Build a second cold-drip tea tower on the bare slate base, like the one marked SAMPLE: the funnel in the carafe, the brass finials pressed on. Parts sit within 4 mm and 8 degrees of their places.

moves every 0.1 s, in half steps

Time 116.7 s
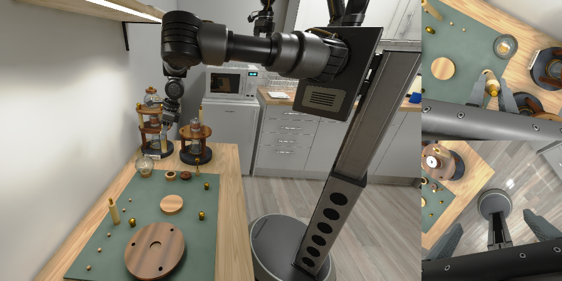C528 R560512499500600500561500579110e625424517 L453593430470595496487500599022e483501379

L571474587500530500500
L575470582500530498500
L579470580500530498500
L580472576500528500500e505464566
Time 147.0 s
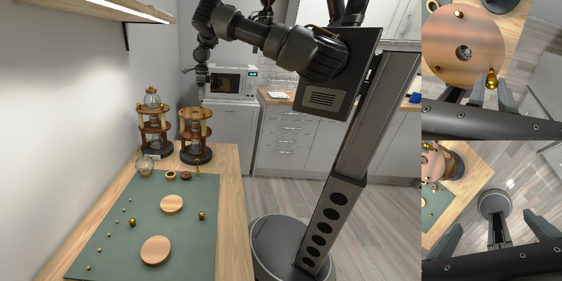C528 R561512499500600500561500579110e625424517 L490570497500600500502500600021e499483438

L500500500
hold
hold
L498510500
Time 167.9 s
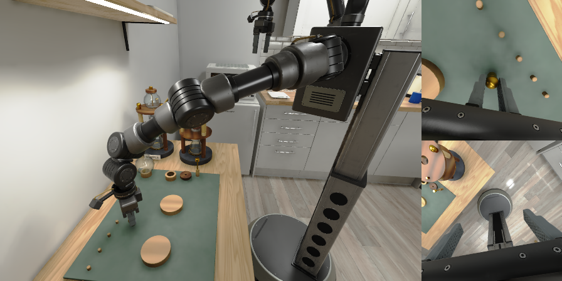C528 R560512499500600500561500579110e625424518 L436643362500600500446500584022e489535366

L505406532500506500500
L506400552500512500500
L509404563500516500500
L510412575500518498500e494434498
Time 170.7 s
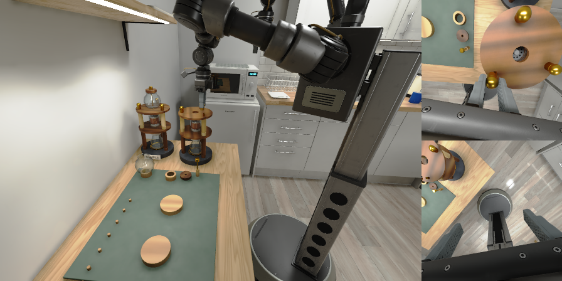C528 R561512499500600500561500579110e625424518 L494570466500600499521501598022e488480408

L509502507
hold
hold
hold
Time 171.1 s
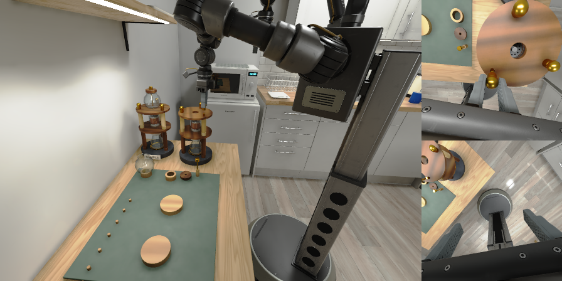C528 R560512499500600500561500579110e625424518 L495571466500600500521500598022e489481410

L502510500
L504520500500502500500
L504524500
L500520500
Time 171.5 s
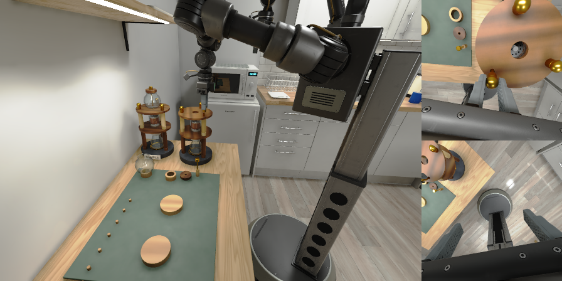C528 R561512499500600500561500579110e625424518 L495573467500600500522500598022e488483410

L498516500
L500516500e498504502
L502518500
L502520500
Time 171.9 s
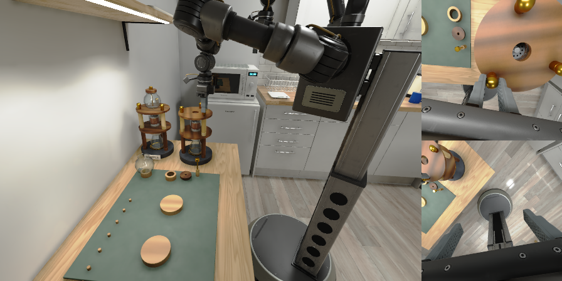C528 R560512499500600500561500579110e625424518 L495577467500600500522500598022e488484411

hold
L500506500
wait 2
L500510500
L500516500
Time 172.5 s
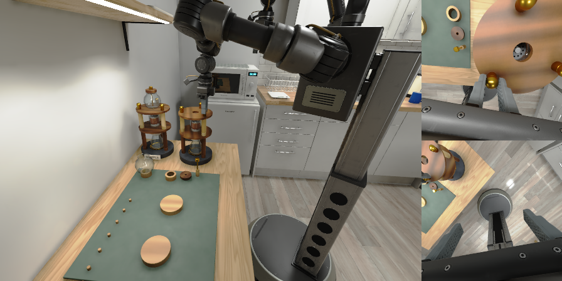C528 R561512499500600500561500579110e625424518 L495578467500600500522500598022e487485411

L500522500
L500528498
L498530498500500498500
hold
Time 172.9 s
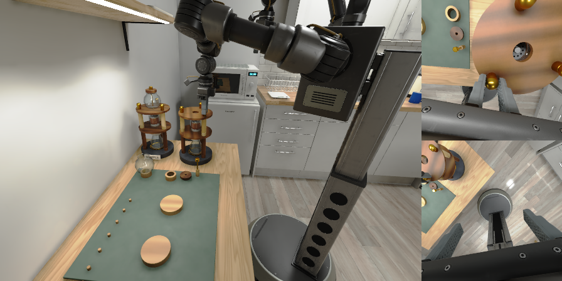C528 R561512498500600500561500579110e625424518 L495579467499600501522500598022e487486411

L498524498
L500520498
L500508498
L500498498
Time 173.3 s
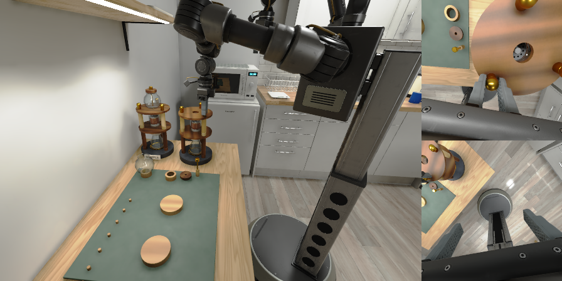C528 R561512499500600500561500579110e625424518 L495580467500600501522499598022e487486411

L498490498
L500486498
L500486498
hold
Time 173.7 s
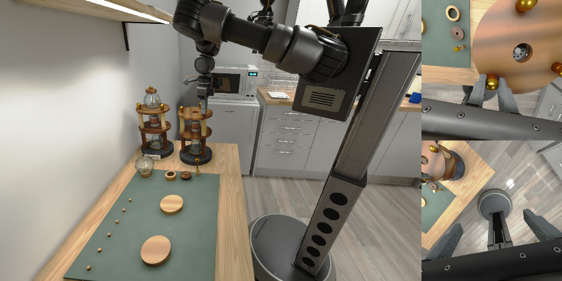C528 R560512499500600500561500579110e625424518 L495578467500600500522500598022e487485411

L502496500
hold
hold
hold
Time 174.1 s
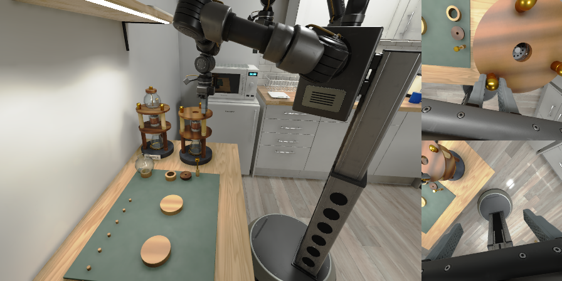C528 R560512499500600500561500579110e625424518 L495578467500600500522500598022e487485411

hold
L500502500500500500514
L500504500
hold
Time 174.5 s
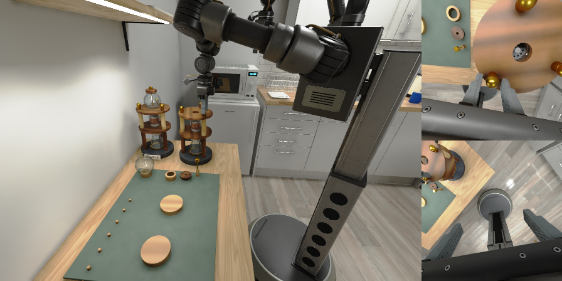C528 R561512499500600500561500579110e625424518 L495578467500600500522500598036e487485411

L500500500
L500490500
L502478500
L502468500
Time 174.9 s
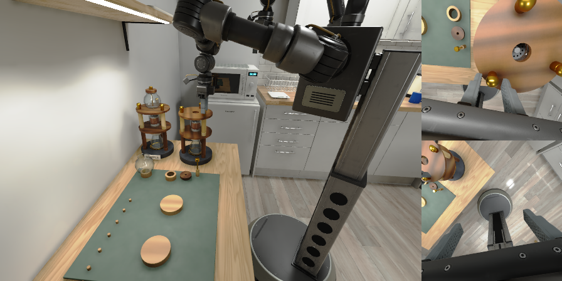C528 R560512499500600500561500579110e625424518 L495577467500600500522500598036e488484410

L500468500500500500464
L500478500
L500488500
L500496500
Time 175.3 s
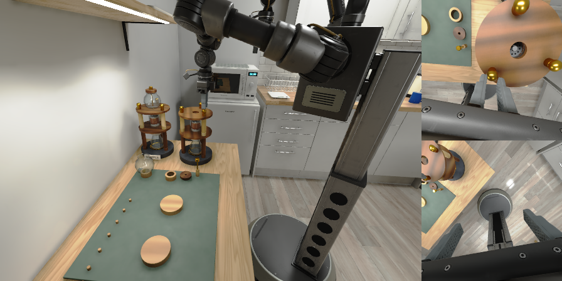C528 R561512499500600500561500579110e625424518 L495572467500600500522500598019e488482409

hold
L500502500
L500504500
L500508500
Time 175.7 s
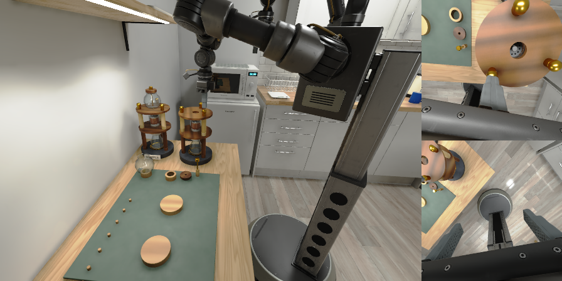C528 R561512499500600500561500579110e625424518 L495572467500600500522500598000e488482410

L500512500
L500518500
L500522500
L502522500
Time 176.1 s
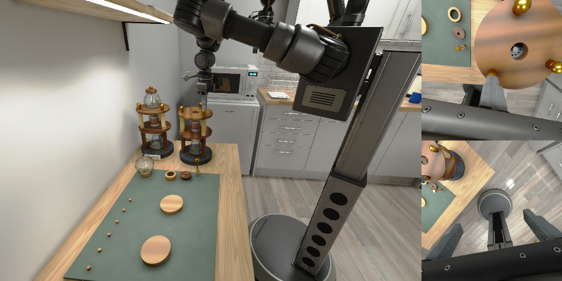C528 R561512499500600500561500579110e625424518 L495574467500600500522500598000e488483410

L502530498e498512506
L500534498
L498536498
hold
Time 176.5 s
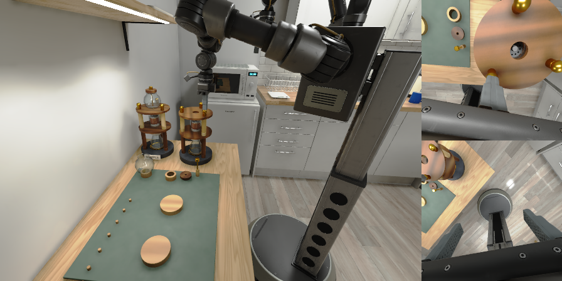C528 R562512498500600500561500579110e625424518 L496574467499600501522499598000e488483410

L496534496
L496522496
L496508496
L498496498
L498484498498500498540
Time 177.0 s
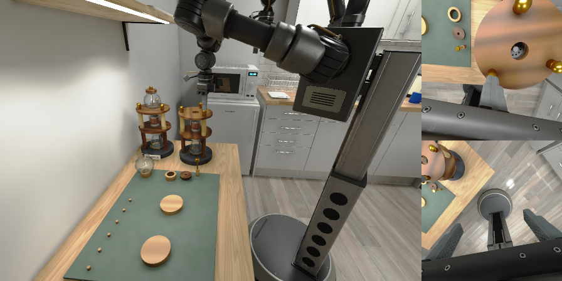C528 R561512499500600500561500579110e625424518 L495574467500600500522500598000e488483410

L500482500500500500540
L502484500500500500540
L504494500500500500539
hold
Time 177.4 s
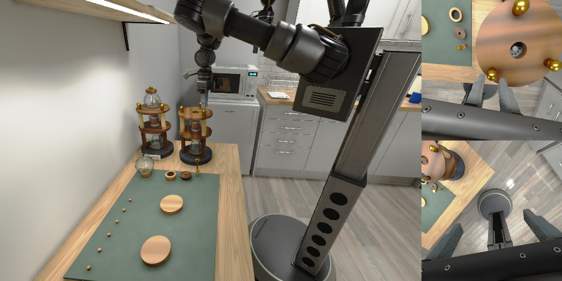C528 R561512499500600500561500579110e625424518 L495571466500600500522500598032e488481410

hold
L500506500
L500516500
L502526500
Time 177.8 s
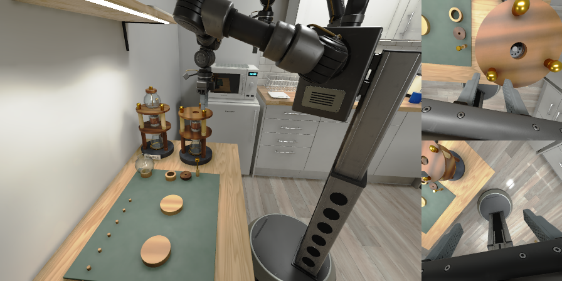C528 R560512499500600500561500579110e625424518 L495573467500600500522500598042e488482410

L502532500
L500530500500500500472
L500522500
hold
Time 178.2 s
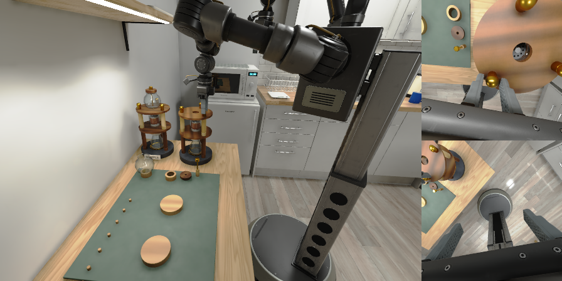C528 R560512499500600500561500579110e625424518 L495578467501600500522500598023e487485411

L500502500
hold
hold
hold
L500502500500500500490
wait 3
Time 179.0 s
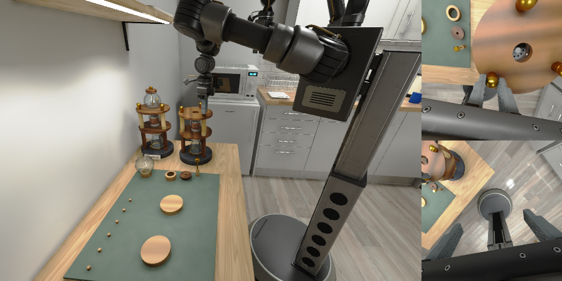C528 R561512499500600500561500579110e625424518 L495578467500600500522500598022e487485411

hold
hold
L500496500
L500490500
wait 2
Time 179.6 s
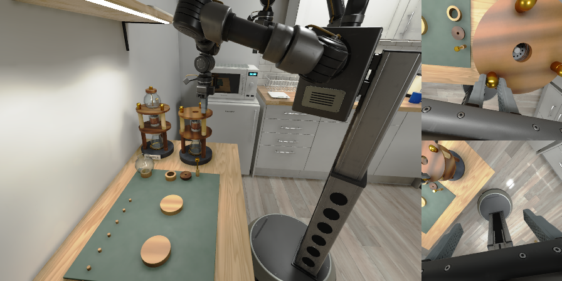C528 R560512499500600500561500579110e625424518 L495577467500600500522500598022e488485411

hold
L502500500
L502504500
hold
L500502498500500500514
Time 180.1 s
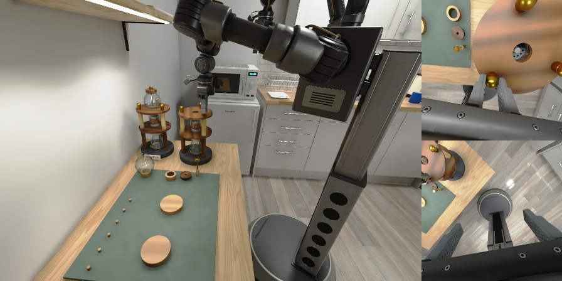C528 R560512499500600500561500579110e625424518 L495578467500600500522500598022e487485411

hold
L500498500
hold
L500494500
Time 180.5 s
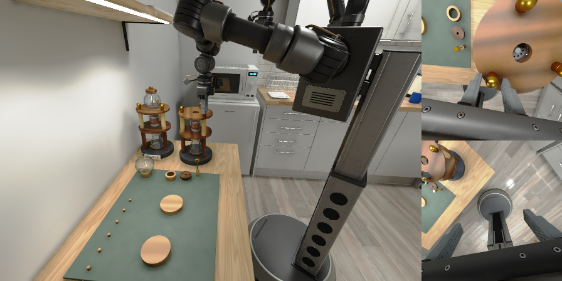C528 R561512499500600500561500579110e625424518 L495578467500600500522500598036e487485411

L500480500
L498462498
L485446493
L467442487500496500536e508460473
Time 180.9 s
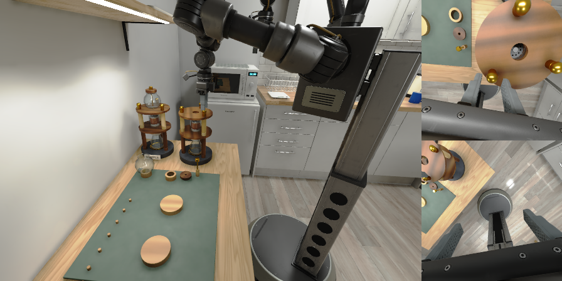C528 R560512499500600500561500579110e625424518 L494572466500600500522500598036e488482409

L436452475502492504500
L411472467503490508500
L397500462501490512500
L395522462501488512500
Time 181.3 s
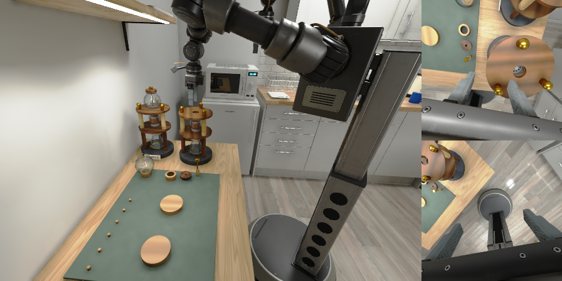C528 R561512499500600500561500579110e625424518 L479565461496600501516500599067e488478402

L401544464501488512500
L407558463501486514500
L415568465501488514500
L419574464501488514500e487544491
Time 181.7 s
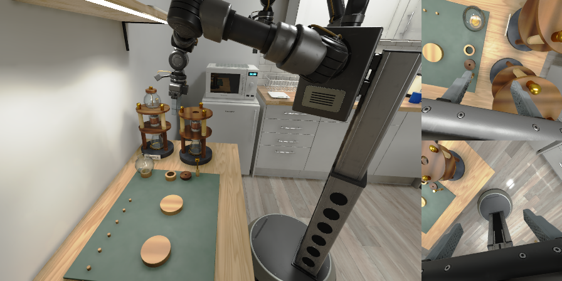C528 R561512499500600500561500579110e625424518 L461575454488599501508500600072e486485398

L423580466501488512500
L425584466501488512500
L427586466501488512500
L429586466501488512500e489574491
